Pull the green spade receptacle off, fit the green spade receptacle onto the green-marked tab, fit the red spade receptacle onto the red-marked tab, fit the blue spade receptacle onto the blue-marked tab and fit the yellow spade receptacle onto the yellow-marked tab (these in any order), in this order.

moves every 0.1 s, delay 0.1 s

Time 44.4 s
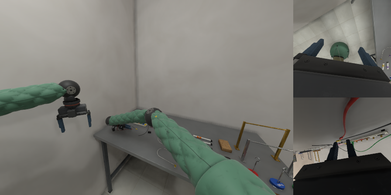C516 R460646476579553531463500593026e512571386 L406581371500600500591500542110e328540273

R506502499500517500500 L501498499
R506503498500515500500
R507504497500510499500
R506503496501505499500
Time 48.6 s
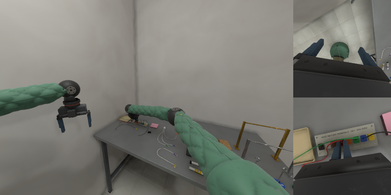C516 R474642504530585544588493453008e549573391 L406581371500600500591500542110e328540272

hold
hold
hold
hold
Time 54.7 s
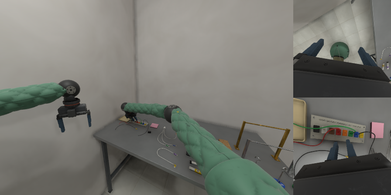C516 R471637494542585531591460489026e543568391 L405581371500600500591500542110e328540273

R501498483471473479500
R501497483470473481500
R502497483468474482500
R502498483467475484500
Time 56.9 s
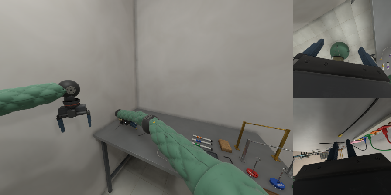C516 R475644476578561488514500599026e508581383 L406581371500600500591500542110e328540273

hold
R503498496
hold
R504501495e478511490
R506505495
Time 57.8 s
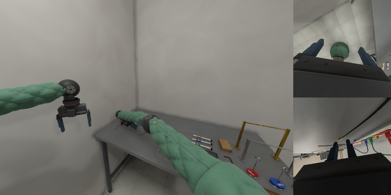C516 R476647476578561489514500599026e509581384 L406580371500600500591500542110e328540273

R504501495
hold
hold
R503499496500500501474
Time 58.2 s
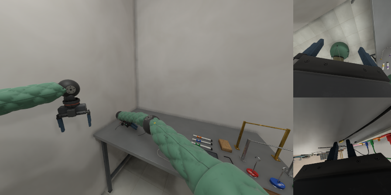C516 R476649476578561489514500599025e510582384 L406580371500600500591500542110e328540273

hold
R504499496500500500500
hold
hold
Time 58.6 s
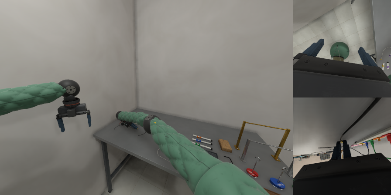C516 R476649476578562489514500599008e510582384 L406580371500600500591500542110e328540273

R503500497
hold
hold
R503495497
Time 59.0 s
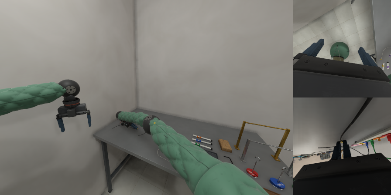C516 R476649476578561488514500599008e510582384 L406580371500600500591500542110e328540273

R503489497
R504480498503501501500
R505476498507503502500
R506478500515507504500
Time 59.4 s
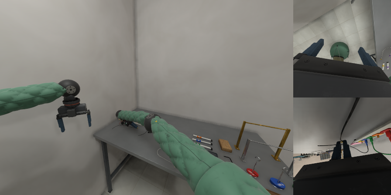C516 R477645476578562489515498599008e513579385 L406580371500600500591500542110e328540272

R508485502522511505500e514491504 L502498499
R509491504528515507500e518492505
R510495505531517509500e524493505
R511496504531518511500
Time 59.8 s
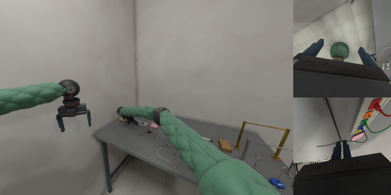C516 R479638477573569499530470590008e527570389 L406580371500600500591500542110e328540273

R511496504531519512500
R510495504530519513500
R511496504530520514500
R511496504529520516500e529503501 L500499499
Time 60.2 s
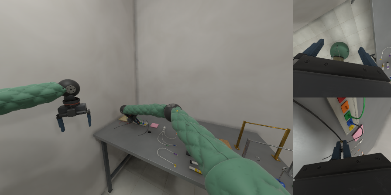C516 R483637480562577514558442557008e545566392 L406580371500600500591500542110e328540273

R510496504527520517500e527504500
R510495504526521518500e526505499
R510496504525521519500
R510496504525521520500
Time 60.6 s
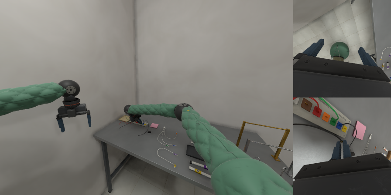C516 R487636482550581531583445510008e562565391 L405580371500600500591500542110e327540273

R510496504524521521500
R510497506522520521500e521512497
R510498507518517519500e515511498
R511503511514513515500
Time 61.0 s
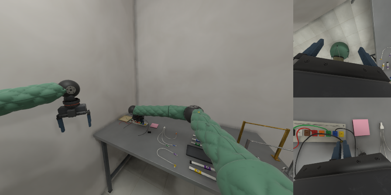C516 R491635484537580546592477467008e576568390 L405580371500600500591500542110e327540273

R511508514508507509500
R509509513504503504500
R507511510
R503507506
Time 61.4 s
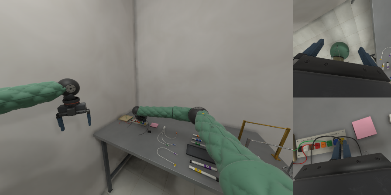C516 R496637490531579553588496453008e582571389 L405579371500600500591500542110e327540273

R501503501500500500500
R500500499
hold
hold
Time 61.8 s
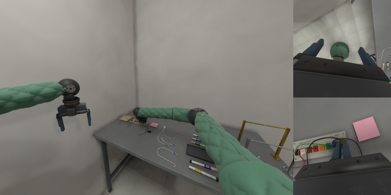C516 R497640492531579553588497453008e581572389 L405579371500600500591500542110e327540273

hold
L500499499
R499498498
R498497498
R498497499
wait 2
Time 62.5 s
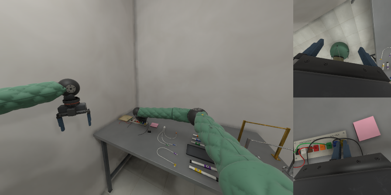C516 R496640492531579553588497453008e581572389 L405579371500600500591500542110e327540273

R500499498
R500501498
R500502498501500501500
R500501498
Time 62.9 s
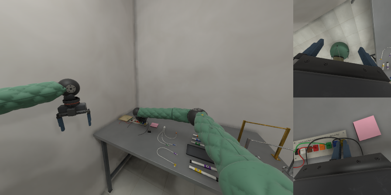C516 R496641492531579553588497453008e581573389 L405579371500600500591500542110e327540273

hold
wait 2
R500500499
R500502499
R500503499
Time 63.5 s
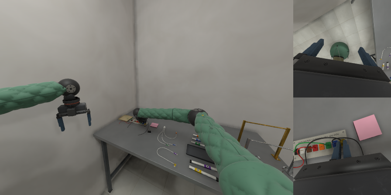C516 R496641492531578554588498453008e581573389 L405579371500600500591500542110e327540273

R500503499
R500503499
hold
hold
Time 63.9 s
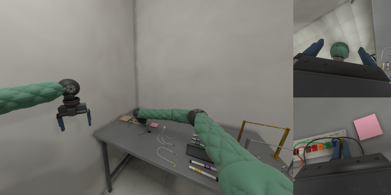C516 R496642492531578554588498453008e581574389 L405579372500600500591500542110e327540273

R500505499
R500508499
R500511499
R501513499
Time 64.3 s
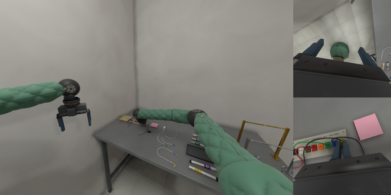C516 R496643492531577555588498453008e580574389 L405579372500600500591500542110e327540274

R501515499
R501517499
hold
hold
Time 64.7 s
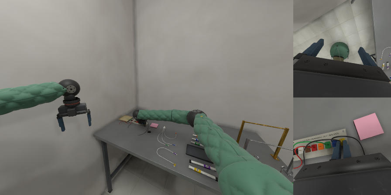C515 R496644493532576556588498453008e580575390 L405579372500600500591500542110e327540275

hold
hold
R502517500
R502519500
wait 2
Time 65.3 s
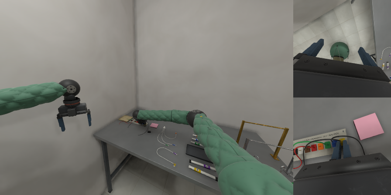C515 R496644494532576556588498452008e580576391 L405579373500600500591500542110e327540275

hold
R501513500
R501507500
R501503500e494502501
R501500500e494501501
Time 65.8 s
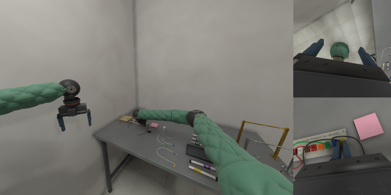C515 R496643493532577555588497452008e580576390 L405579373500600500591500542110e328540275

R501499500e494502501
hold
hold
hold
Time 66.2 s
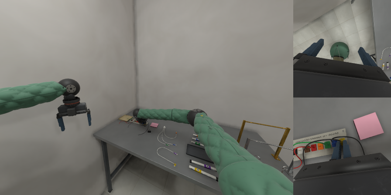C516 R496643492531579553588497453008e580574389 L405579372500600500591500542110e328540273

hold
L500499498
R500498498500500500500
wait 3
R500497498
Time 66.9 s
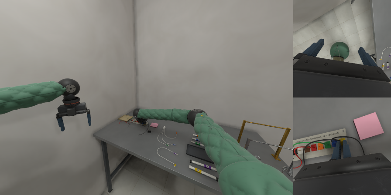C516 R496643491531579553588498453008e581574389 L405579371500600500591500542110e327540273

hold
hold
hold
R500497498500500500510
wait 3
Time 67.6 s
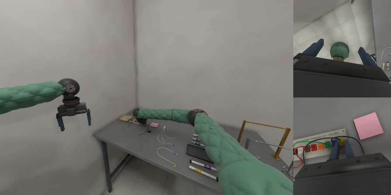C516 R496643491531579553588498453018e581574389 L405579371500600500591500542110e327540273

hold
R501498502501500500500
R502497504
R503495505501500501500
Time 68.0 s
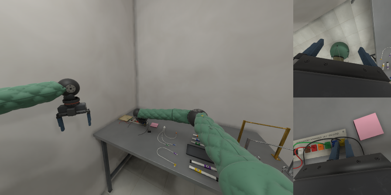C516 R497643492531579554588498453018e581574389 L405579371500600500591500542110e327540273

R503493505
R503493505501499501500
R502494504
hold
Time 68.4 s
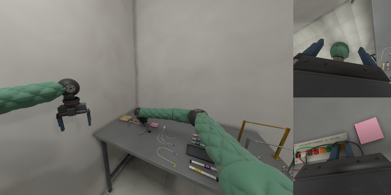C516 R498641495529578555588500453018e582574388 L405579371500600500591500542110e327540273

hold
R499497499500500500482
hold
hold
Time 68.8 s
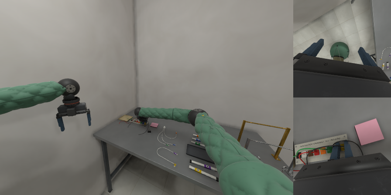C516 R498641495529579555589500453009e582574388 L405579371500600500591500542110e327540273

R500498498
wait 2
R500501498
R500504498
R500507498
R500511498
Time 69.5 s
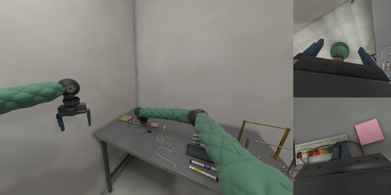C516 R498641496529578555589500454008e582574389 L405579371500600500591500542110e327540273

R500515498
R500518498
R500518499497500501500
R500517499495500502500
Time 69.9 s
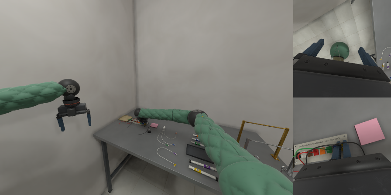C515 R498642496530577556588500453008e581575390 L405579372500600500591500542110e327540274

R500517498497500501500
R500516498500500500500 L501499501
R500516498502500499500 L501499501
R500516498502500499500e490506502
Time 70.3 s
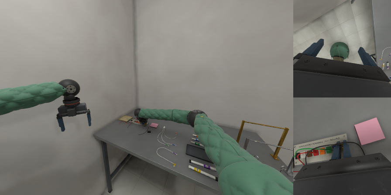C515 R498642497530577556588500453008e580576390 L405579373500600500591500542110e327540275

R499516498498499500500e491506501
R499516498495499502500
hold
R500516498
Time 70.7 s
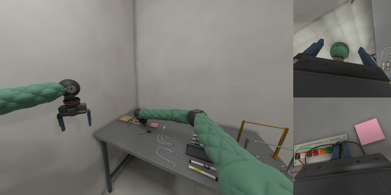C515 R498642497531576557588500453008e580575390 L405579373500600500591500542110e327540275

hold
hold
R499510499
R499505499
R499500499
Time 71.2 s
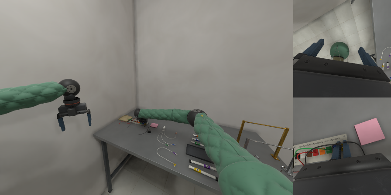C515 R498642497530577556588500453008e580574390 L405579373500600500591500542110e327540275

R499497499498500501500 L500498498
R499496499
hold
hold
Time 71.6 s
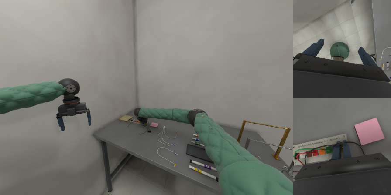C516 R498642495530578554588499453008e581574389 L405579371500600500591500542110e327540273

hold
hold
R499496498501499501510
R499496498501500501509
R499496499500500500500
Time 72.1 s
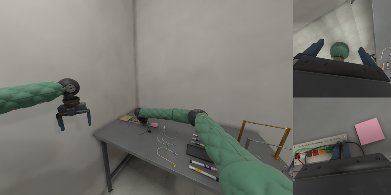C516 R498642495529578555588500453008e582574388 L405579371500600500591500542110e327540273

hold
R500498498
R499495496
R497491494
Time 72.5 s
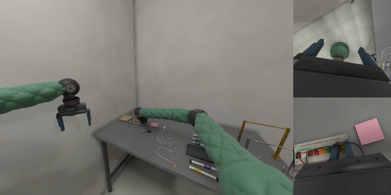C516 R498641495529578555588500453017e582574389 L405579371500600500591500542110e328540273

R495484489
R495478483e497494501
R497470476e504489499
R501467472e507488499
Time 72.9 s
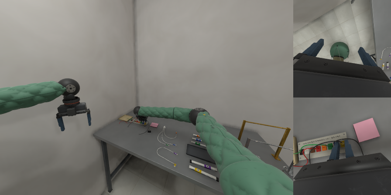C516 R496635491529578555588500453017e584571388 L405579371500600500591500542110e327540273

R505465470e512489497
R507468470e511490497
R506474477
R503484485
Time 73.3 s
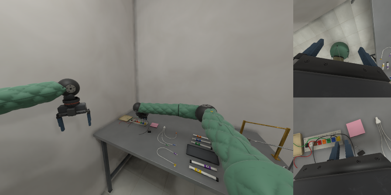C516 R498622479529578555589500454017e592564386 L405579371500600500591500542110e327540273

R501492493
R500497497
hold
hold
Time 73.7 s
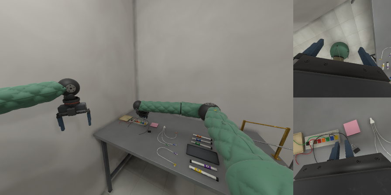C516 R499618475529578555588500453017e594563385 L405579372500600500591500542110e327540273

hold
hold
hold
hold
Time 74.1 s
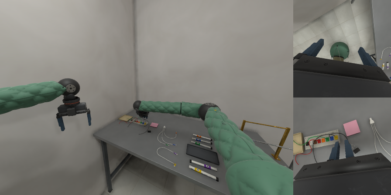C516 R499617475529578555588500453017e595563385 L405578371500600500591500542110e327540273

hold
hold
hold
hold
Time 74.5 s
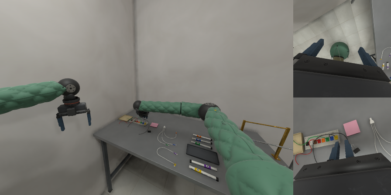C516 R499618475529578555588500453017e594563385 L405578371500600500591500542110e327540273

done
